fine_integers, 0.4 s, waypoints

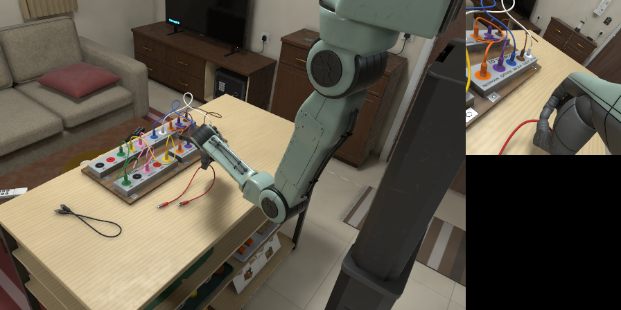R 549 -227 74, 15 -3 -99, 14 -99 5, 0, tips 23 45 129, 25 62 131, 8 54 76, -14 51 67. Base. Camera -118 680 931, 43 -69 -58, -81 -58 9
54877,-22656,7371,30819,2216,2226,0,2334,4537,12913,2516,6180,13109,849,5390,7573,-1356,5133,6731,0,0,0

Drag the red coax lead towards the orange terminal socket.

54809,-25655,1571,30819,2216,2226,15,2271,5230,12512,2674,5479,12720,844,5393,7564,-1358,5137,6724,-12,0,-1
